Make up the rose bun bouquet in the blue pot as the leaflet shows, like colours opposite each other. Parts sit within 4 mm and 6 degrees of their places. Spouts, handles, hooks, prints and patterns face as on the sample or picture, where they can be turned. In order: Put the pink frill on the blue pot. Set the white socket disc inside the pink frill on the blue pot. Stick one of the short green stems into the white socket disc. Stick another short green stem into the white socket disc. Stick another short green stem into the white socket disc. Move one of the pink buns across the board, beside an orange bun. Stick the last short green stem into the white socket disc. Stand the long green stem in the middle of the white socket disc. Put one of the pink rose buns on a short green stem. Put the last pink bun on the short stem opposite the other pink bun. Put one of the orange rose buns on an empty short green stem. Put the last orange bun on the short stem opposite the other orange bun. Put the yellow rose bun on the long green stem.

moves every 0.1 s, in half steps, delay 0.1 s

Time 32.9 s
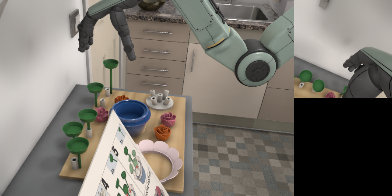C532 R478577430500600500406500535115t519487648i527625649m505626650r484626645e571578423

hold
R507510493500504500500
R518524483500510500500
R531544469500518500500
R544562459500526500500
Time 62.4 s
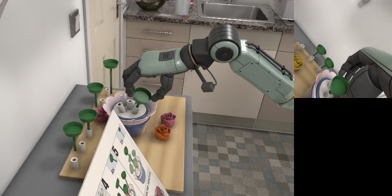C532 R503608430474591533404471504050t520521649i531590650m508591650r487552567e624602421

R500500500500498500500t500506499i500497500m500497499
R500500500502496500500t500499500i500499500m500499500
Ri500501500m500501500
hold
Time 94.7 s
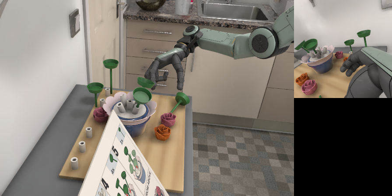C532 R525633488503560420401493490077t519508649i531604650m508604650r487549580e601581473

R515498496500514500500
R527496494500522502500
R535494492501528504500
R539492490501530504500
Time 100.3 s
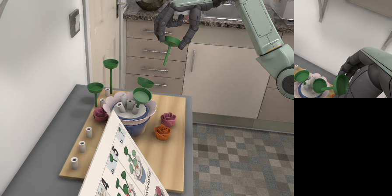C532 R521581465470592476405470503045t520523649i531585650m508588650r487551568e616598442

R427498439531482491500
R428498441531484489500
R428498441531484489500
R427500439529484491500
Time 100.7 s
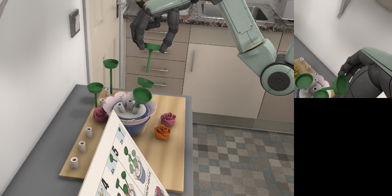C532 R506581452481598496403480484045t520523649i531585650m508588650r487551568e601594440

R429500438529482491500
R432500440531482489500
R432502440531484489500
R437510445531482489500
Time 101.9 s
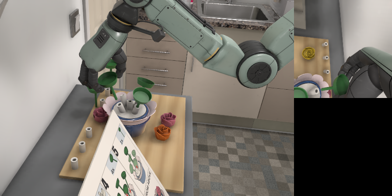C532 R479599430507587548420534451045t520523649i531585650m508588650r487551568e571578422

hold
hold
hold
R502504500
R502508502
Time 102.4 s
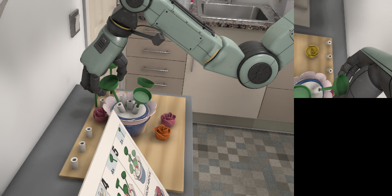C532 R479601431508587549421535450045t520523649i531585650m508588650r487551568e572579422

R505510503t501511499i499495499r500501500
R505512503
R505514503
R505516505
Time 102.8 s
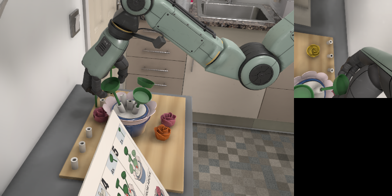C532 R480603431508587549421535450045t520523649i530585650m508588650r487552568e573580422

R507522507
R509528507
R509526507
R507518505
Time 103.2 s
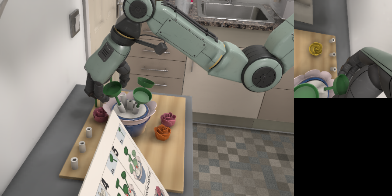C532 R481608432508587549421535450045t520523649i530585650m508588650r487552568e576582422

R502512502
hold
R502504500
R502504502
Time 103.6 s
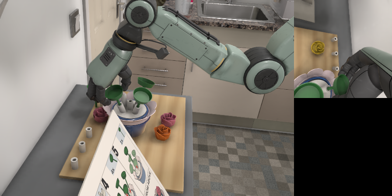C532 R482610433508587549421535450045t519523649i530585650m508588650r486552568e577583423

Rt501511498m501495499
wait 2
R500500500
R498498500
R498498500
hold
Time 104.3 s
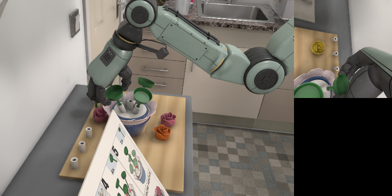C532 R482610433508587549421535450045t520523649i530585650m509588650r486552568e577583423

hold
hold
R500498500500498500500t500508499i499497499m500496499
R500498500498496498500t500503500i500499500m500499500
R500500500498496498500t500499500i500501500m500501500
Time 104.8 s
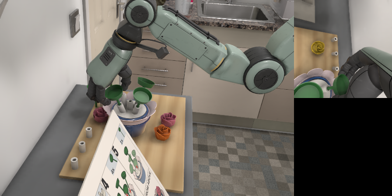C532 R482610433508587549421535449045t520523649i530585650m509588650r487552568e577583423

hold
Rt500499500i500501500m500501500
Rt500499500i500501500m500501500
Rt500497500i500503500m500503500
R500496498t500494500i500508500m500506500r500499503
R495482495t500491500i500512500m499509500r500499506
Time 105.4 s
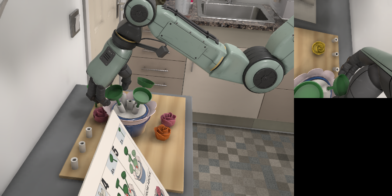C532 R482610433508587548422535448050t520520649i530588650m509591650r486552568e577583423

R491466491t500490500i500513500m499510500r500499506
R489464492501500504500i500509500m499508500r500499507
R489468492499498508500i500505500r500499506
R477472496496496515500r500498505
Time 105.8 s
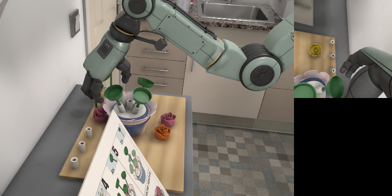C532 R481605432507587548422535448071t520511649i531600650m508601650r487550573e574581422

R460476502493492521500
R441486509490488528500
R430494515489486530500
R442498531488486528500
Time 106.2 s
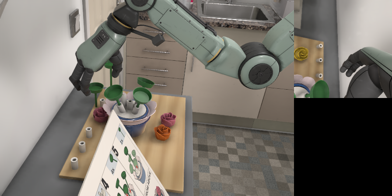C532 R471599431490589544421520442076t520508649i531603650m508604650r487548579e573580424

R465500548485484523500
R503506568484482513500
R531512580482482503500
R535534569480484491500
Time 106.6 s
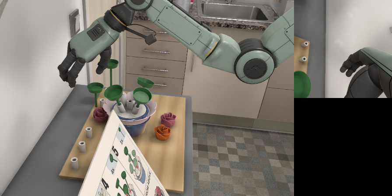C532 R462599441472590532427501432076t520508649i531604650m508604650r487548579e575581433

R527556552479486481500
R513570532480486477500
R505572519482488477500
R502566512486490478500
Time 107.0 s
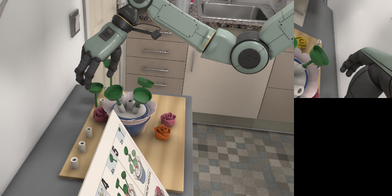C532 R469611452479597514435498424076t520508649i531604650m508604650r487548579e575578443

R501556508489492480500
R499550504489494481500
R498544502490494485500
R498534500492496489500
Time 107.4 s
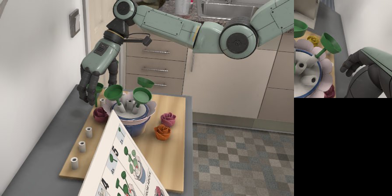C532 R470624453495600503440500420076t520508649i531604650m508604650r487548579e567569449

R500518500497498494500
hold
hold
hold
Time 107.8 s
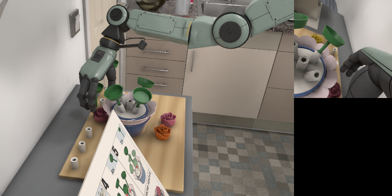C532 R470629453500600500442500418076t520508649i531604650m508604650r487548579e563564451

hold
R498516498t500504500i500497500m500496500
R498532498t500505500i500496500m500495500
R500540500t500505500i500496500m500495500
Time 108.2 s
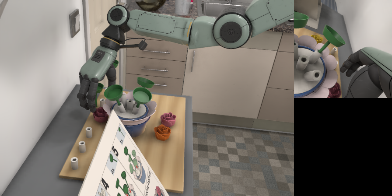C532 R469630453500600500442500418075t520509649i531603650m508603650r487548579e563564451

R500540500t500504500i500496500m500495500
R500534500t500504500i500495500m500495500
R500522500t500504500i500495500m500495500
R500510500t500504500i500495500m500495500
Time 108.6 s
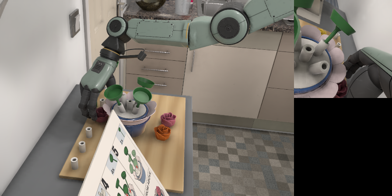C532 R469639453500600500442500418064t520514649i530598650m508596650r487548579e561561451

Rt500504500i500495500m500494500
R500500500t500504500i500495500m500494500
Rt500504500i500495500m500494500
Rt500504500i500495500m500494500
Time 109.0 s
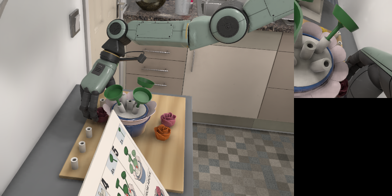C532 R469640453500600500442500418052t520519649i530591650m508590650r487548579e560561451

Rt500504500i500494500m500494500
Rt499499500i500495500m500499500
R500498500i500494500
R500482500t500504500i500499500m500497499
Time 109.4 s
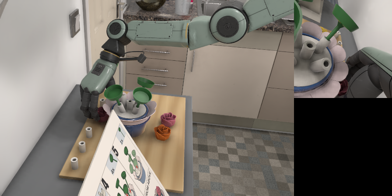C532 R469640453500600500442500418046t520520649i531586650m508585651r487548579e560561451

R498460502500502500500t501509499i500499499m500496498r500500497
R490438512500510500500i500500499m500496499r500500496
R483424519500520500500i500498499m500496499
R491424522500526500500r500500497
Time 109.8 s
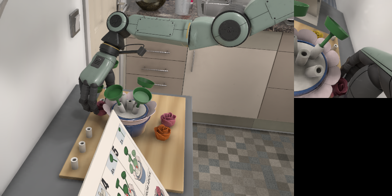C532 R468632454500600500439500420044t520522649i531585650m508585650r487548577e562563451

R505432521500530498500i500497500m500495499r500500497
R523448515500530498500r500501497
R540464508500528500500
R551478504500526500500
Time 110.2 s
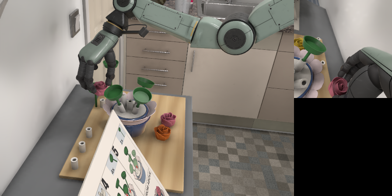C532 R469617458500600500424500435043t520522649i531584650m508584650r487549573e568570450

R561488502500524500500r500501499
R569496501498524500500
R574502508500528498500
R574502521500532498500
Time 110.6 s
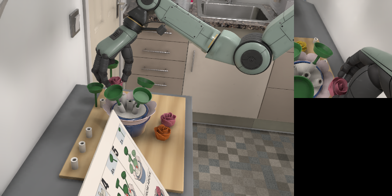C532 R482613459499600500412499452042t520522649i531584650m508583650r487550572e582583446

R566502534500534498500
R553502550500534498500
R538504563500532498500
R527510571500534498500
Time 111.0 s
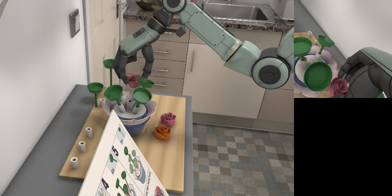C532 R497613466499600500403499476042t520523649i531584650m508583650r487550572e595591443

R521524568500534498500
R515540558502534500500
R511558543502532500500
R506574527502530500500
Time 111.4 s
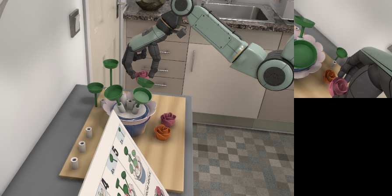C532 R502619481500600499400500502041t520523649i531584650m508583650r487550572e601593444

R503572516502524500500
R503556504502516500500
R500534500502510500500
hold
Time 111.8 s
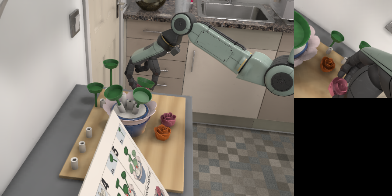C532 R503633485500600499402500521041t520523649i531584650m508583650r487550572e605595441

R500502500
hold
hold
R500508498
